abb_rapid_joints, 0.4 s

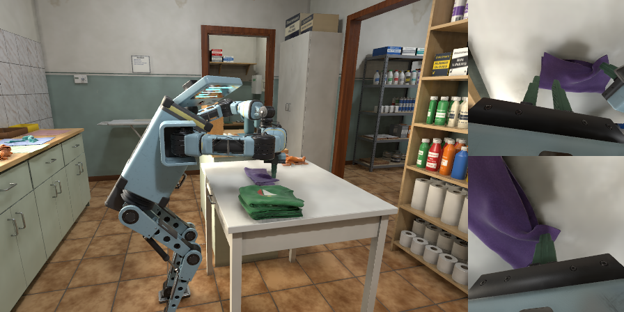R joints 122 30 -92 93 90 -88 -8, 545 -133 849, 0 0 -100, 95 -32 0, 0. L joints 142 13 -103 77 -66 89 -130, 547 46 958, -8 2 -100, -20 -98 0, 26. Torso joints 337. Base. Camera 7 -1364 1291, 24 94 -25, 97 -25 1
T_ROB_R: MoveAbsJ [121.6,30.1,-91.6,93.1,89.7,-88.4,-8.2], vmax, fine, tool0;
T_ROB_R: g_MoveTo 0.0;
T_ROB_L: MoveAbsJ [141.6,12.8,-103.2,76.7,-65.9,89.5,-130.5], vmax, fine, tool0;
T_ROB_L: g_MoveTo 25.8;
Set_torso [337.1];
Set_base [0.0,0.0,0.0];

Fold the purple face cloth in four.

T_ROB_R: MoveAbsJ [122.0,30.1,-91.2,93.5,90.0,-88.8,-5.7], vmax, fine, tool0;
T_ROB_R: g_MoveTo 40.0;
T_ROB_L: MoveAbsJ [141.5,13.4,-103.0,77.0,-65.8,89.3,-130.7], vmax, fine, tool0;
Set_base [0.0,0.1,0.0];
